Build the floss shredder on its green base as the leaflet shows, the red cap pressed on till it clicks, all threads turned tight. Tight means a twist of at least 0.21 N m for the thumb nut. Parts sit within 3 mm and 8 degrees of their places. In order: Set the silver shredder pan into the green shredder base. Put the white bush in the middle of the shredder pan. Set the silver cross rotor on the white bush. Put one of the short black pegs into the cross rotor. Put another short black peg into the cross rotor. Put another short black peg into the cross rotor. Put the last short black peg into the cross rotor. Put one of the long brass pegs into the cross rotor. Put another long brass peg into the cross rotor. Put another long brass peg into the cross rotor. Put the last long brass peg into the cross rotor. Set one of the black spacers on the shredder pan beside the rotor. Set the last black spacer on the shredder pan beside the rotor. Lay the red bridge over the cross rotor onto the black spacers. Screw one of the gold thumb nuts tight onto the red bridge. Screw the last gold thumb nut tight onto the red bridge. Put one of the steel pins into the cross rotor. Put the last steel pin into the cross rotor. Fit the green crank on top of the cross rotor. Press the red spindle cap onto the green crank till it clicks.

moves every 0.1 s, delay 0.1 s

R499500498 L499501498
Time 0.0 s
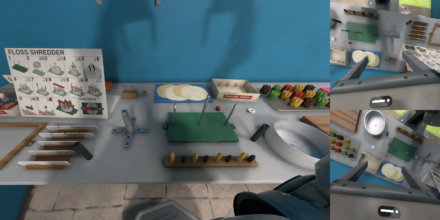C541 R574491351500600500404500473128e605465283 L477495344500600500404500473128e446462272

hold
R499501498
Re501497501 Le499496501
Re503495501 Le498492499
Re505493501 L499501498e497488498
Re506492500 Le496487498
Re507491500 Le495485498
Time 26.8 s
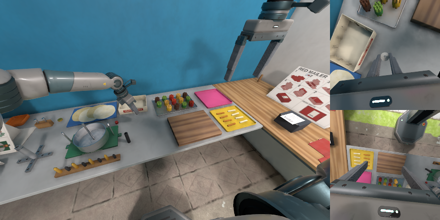C541 R574547350500600500404500473128e628484284 L447623385520596521572500431030e384533306

L452479466
L450479463
L449479463
L449479463
L449479463
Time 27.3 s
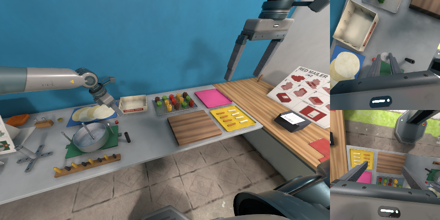C541 R574546350500600500404500473128e628484284 L425613370520596521572500431030e364526288

L449479463e465491454
L449479463e468492453
L449478463e470494452
L451479464e472498452
L456482468e477500457
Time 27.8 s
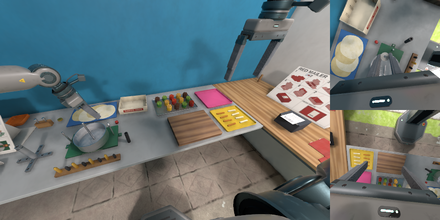C541 R574546350500600500404500473128e628484284 L404604355520596521572500431030e351523270

L463485473
L475490481
L485493488
hold
hold
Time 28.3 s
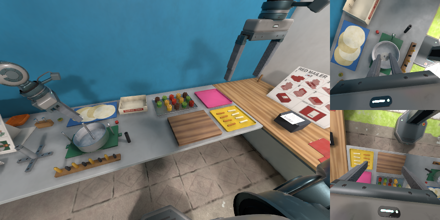C541 R574546350500600500404500473128e628484285 L391598346520596521572500431030e344524255

L499500499
hold
hold
hold
L501501499
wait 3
L500506500
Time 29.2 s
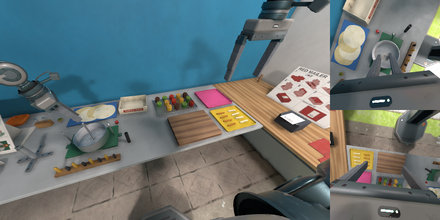C541 R574546350500600500404500473128e628484285 L391598346520596521572500431030e343524254

L501512501
L501515501
L501514500
L500513499
L500512498501500500500
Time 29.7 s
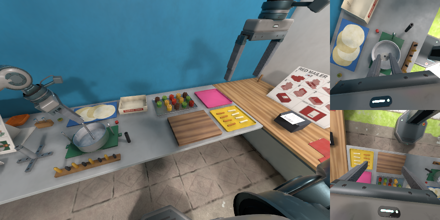C541 R574546350500600500404500473128e628484285 L391602347520596520572500431030e343526256

L500511499
L500510499
hold
hold
hold
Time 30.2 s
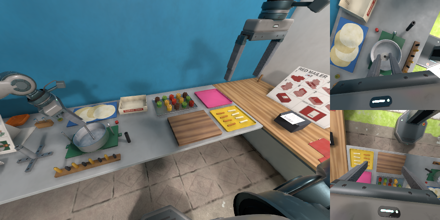C541 R574546350500600500404500473128e628484285 L391607347520596521572500431030e343528256

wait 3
L501500499
hold
hold
L501508499
L501516499e502503506
L501530499
L501540499
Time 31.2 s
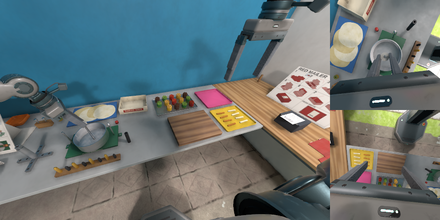C541 R574546350500600500404500473128e628484285 L391610347520596521572500431030e343528256

L500547499
L500549499
L500549499e502520513
L500547499e503517513
L500539499e503514511
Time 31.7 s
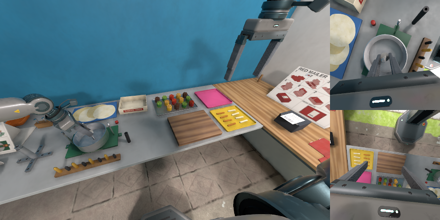C541 R574546350500600500404500473128e628484285 L391631347520596521572500431029e343537260

L500531499e503513510
L500520499e501510505
L500513499
hold
L500503499
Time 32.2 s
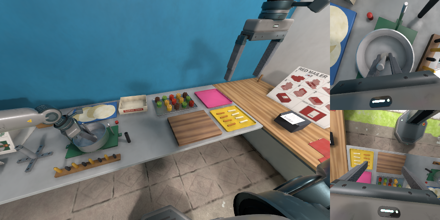C541 R574546350500600500404500473128e628484285 L391642347520596521572500431029e343542263

hold
hold
L500500499500500500513
hold
hold
hold
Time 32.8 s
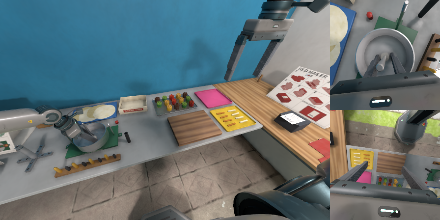C541 R574546350500600500404500473128e628484285 L391642347520596521572500431042e343542263

L500497499
L500491499
L501479499
L501465499
L501452499
L500443499e501472491
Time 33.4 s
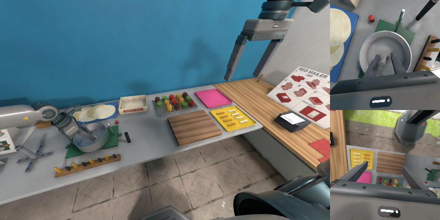C541 R574546350500600500404500473128e628484284 L391636347520596521572500431042e343539261

L500439498
L501438499
L500444498
L499454498
L492469496499500501500
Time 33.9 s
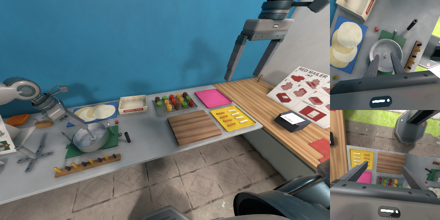C541 R574546350500600500404500473128e628484285 L391609347520596521572500431042e343528256

L483485492498500502500
L470498488497500503500e496499489
L458506483496500503500e494503486
L448510478495500504500e492506482
L442512476495500505500e491509479
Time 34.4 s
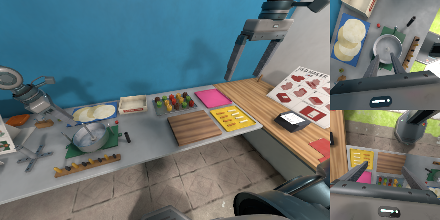C541 R574546350500600500404500473128e628484285 L381602343517597518572500431042e341526251

L440513475495500506500e492509481
L440513475495500506500e493509483
L440513475494500506500e495506486
L440512475494500505500
L440512476494500505500
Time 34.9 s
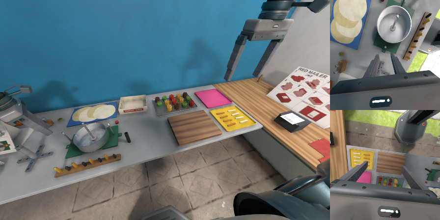C541 R574546350500600500404500473128e628484285 L355607333510599510572500431042e337530242

L440512476495500506500
L445512477495500506500e496513493
L452510480496500505500
L464507484497500504500
L477505490498500503500
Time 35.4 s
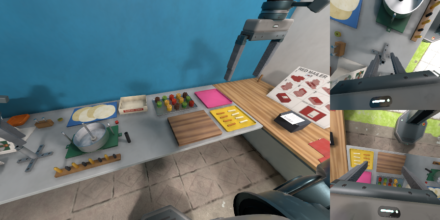C541 R574546350500600500404500473128e628484285 L329612323503600502572500431042e335535237

L488502494
L495501497
hold
hold
hold
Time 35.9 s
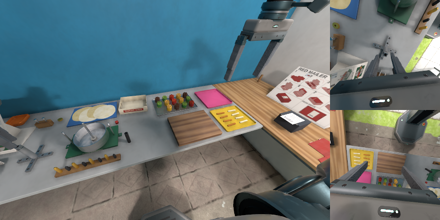C541 R574546351500600500404500473128e628484285 L322613320500600501572500431042e335536236

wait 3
L501507499
L501515498499500500500
L501527497
L501535498
L501535499
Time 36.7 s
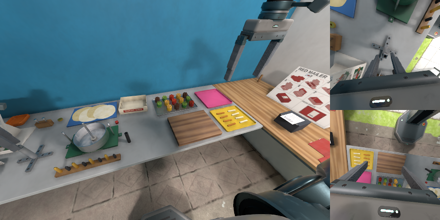C541 R574546351500600500404500473128e628484285 L322620320500600500572500431042e335538237

L500529499
L500520499
L501513499
hold
hold
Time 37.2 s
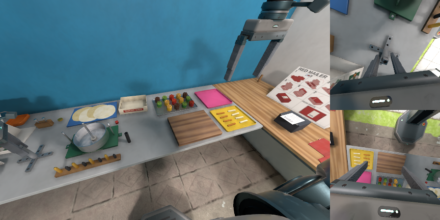C541 R574546350500600500404500473128e628484285 L322630320500600500572500431042e335542238

hold
L500500499500500500460
L500500499500500500460
L501500499500500500472
hold
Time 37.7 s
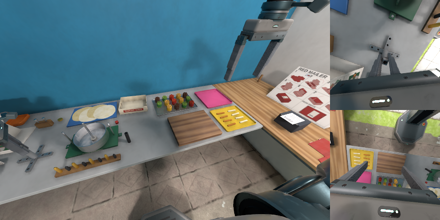C541 R574546350500600500404500473128e628484285 L322630320500600500572500431023e335542238

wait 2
L501494499
L500485499
L500469500e502485498
L501455500
L504446501
L508446502
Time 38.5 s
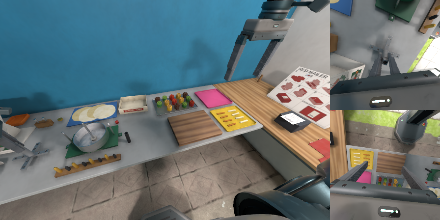C541 R574546350500600500404500473128e629484284 L322619320500600499572499431023e335537237

L519453507
L530462511
L542466516
L549468519e509479518
L553469520e510479521
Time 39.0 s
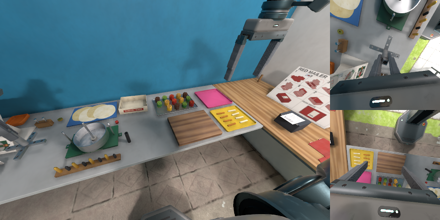C541 R574546350500600500404500473128e629484285 L332602323500600499572500431023e337531239

L555470520e512478524
L555473520e513480527
L556475520500501500500e515480529
L556478521e517480531
L557480522e520479532
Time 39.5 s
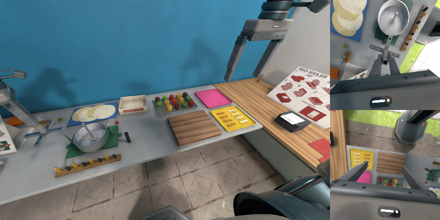C541 R574546350500600500404500473128e629484285 L356590333500600499572500430023e342523249

L558482522
L558484521
L553487519
L546490517
L533493512
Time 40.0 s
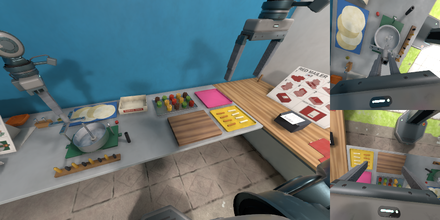C541 R574546350500600500404500473128e628484284 L381583343500600499571500430023e351515263

L522495508e512493514
L511497503e507495507
Le503497503
hold
hold
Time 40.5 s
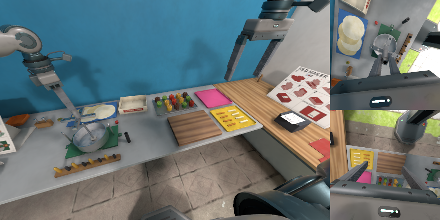C541 R574546350500600500404500473128e628484284 L391581347500600499571500430023e355512269

hold
hold
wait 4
L500504498500501500500
L500510498
L500513498
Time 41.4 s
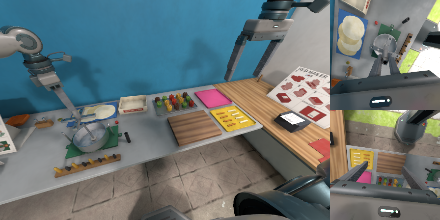C541 R574546350500600500404500473128e628484284 L391582347500600500571500429023e355512269

L500512499
L500511499
L500510499
L500509498
L500507498
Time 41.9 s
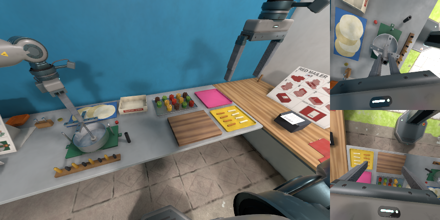C541 R574546350500600500404500473128e628484284 L391589347500600499571500429023e354515270

L501504498
L501502499
hold
hold
hold
L500504499
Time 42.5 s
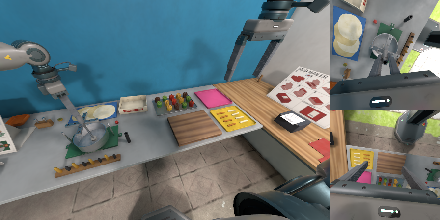C541 R574546350500600500404500473128e628484284 L391591346500600499571500429023e354517270

L500512499501500500500e501503503
L500525499e500508505
L500535499e499513506
L500541499
L500543499
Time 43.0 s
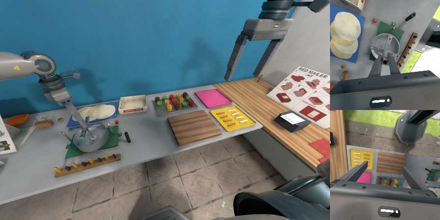C541 R574546350500600500404500473128e628484285 L391600347500600500571500429023e353519271

L500543499
L501542500
L501535500
L500526500
L500516499
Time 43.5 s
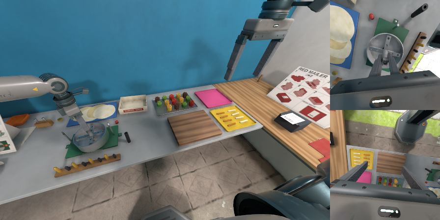C541 R574546350500600500404500473128e628484284 L391620347500600500571500429022e352530274

L500509499
L500504499e503498504
Le502497502
hold
hold
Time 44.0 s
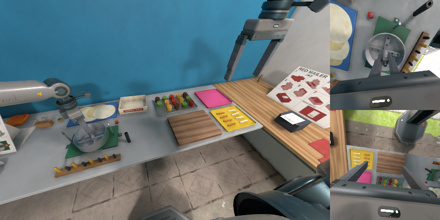C541 R574546350500600500404500473128e628484284 L391623347500600500571500429022e352530275

L500501500500500501516
hold
hold
hold
L500497498
L500490498
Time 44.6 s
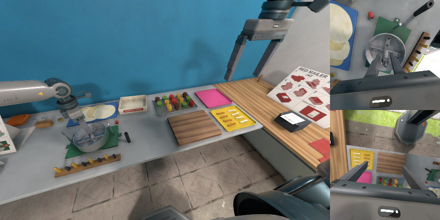C541 R574546350500600500404500473128e628484284 L391623347499600500571501429038e352530275

L500476498
L500462498
L500453499
L501453498e504477494
L501462494e502481493
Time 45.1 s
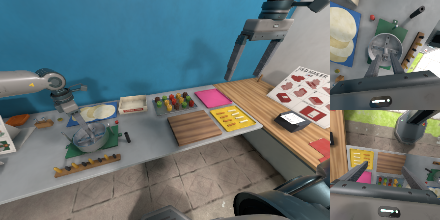C541 R574546350500600500404500473128e628484284 L391611347499600500571501429038e352525273

L502476487e499487491
L504491474500500499487e492494483
L506501460e486499475
L507513450e483504471
L508527447500499500500e482511472
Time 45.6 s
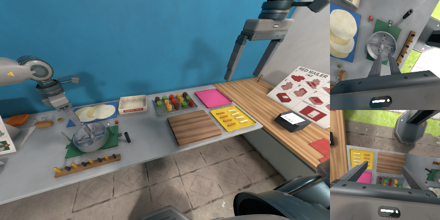C541 R574546350500600500404500473128e628484284 L392601336500600500571501429025e348520263

L509539449e483516475
L509545451e485520479
L508546455e487522483
L507543459499499499500e488522485
L505535468e492518490
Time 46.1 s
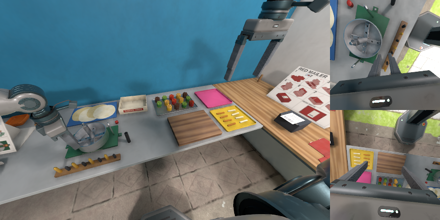C541 R574546350500600500404500473128e628484285 L396619315499600501571501430025e341529253

L503528480e495513495
L502518490
hold
hold
L500501499
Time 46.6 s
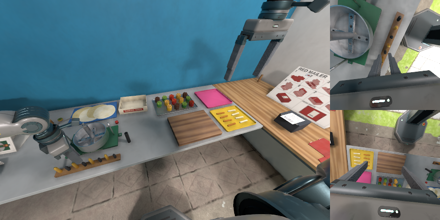C541 R574546351500600500404500473128e628484285 L397628308500600500572500431025e340533252

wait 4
L500507499
L501514498
L501524498
L500530499e497523504
L500528500501500500500e498524504
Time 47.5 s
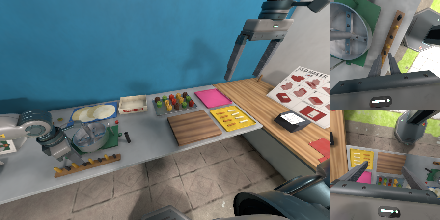C541 R574546351500600500404500473128e628484285 L397632308500600500572500431025e340535253

L500523499
L500515499
L500510499
L500505499
hold
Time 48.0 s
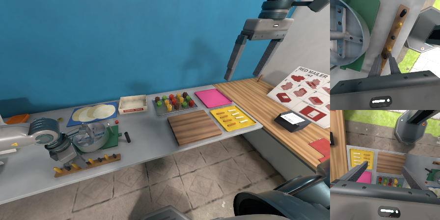C541 R574546350500600500404500473128e628484285 L397642308500600500572500431025e339542254

hold
L500501499500500500475
hold
hold
hold
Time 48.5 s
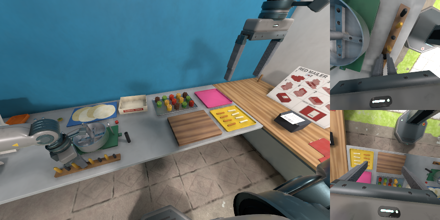C541 R574546351500600500404500473128e628484285 L397642308500600500572500431011e339543254

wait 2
L501494499
L501486499
L500471499
L500461499
L500454500e501476492
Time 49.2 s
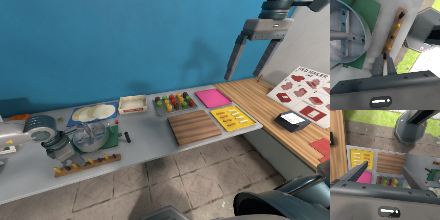C541 R574546350500600500404500473128e628484285 L397635308500600501572500431011e339541253

L500455502500499500500e503475495
L498460511500494500500
L496467521500489500500
L494470532500484500500
L493470539500481500500
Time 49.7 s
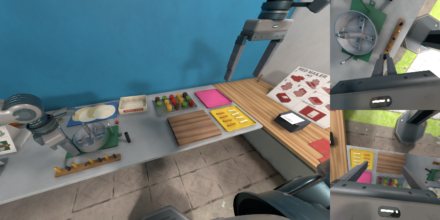C541 R574546351500600500404500473128e628484285 L396617313500600501578500437011e340531251

L492468543500479500500
L492468543500479500500e516481525
L492468543501479500500e518479525
L492469543501479501500
L491475543501478501500
